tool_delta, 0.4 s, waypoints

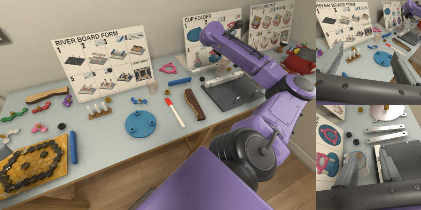R 374 366 629, 76 56 33, 39 0 -92, 42. L -341 251 110, 42 20 89, 90 2 -43, 94. Base. Head -40 52. Camera 546, 0 78 62, 100 0 0

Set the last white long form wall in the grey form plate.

R484403503501503500500 L500499501500500500500 B500500500 E501500
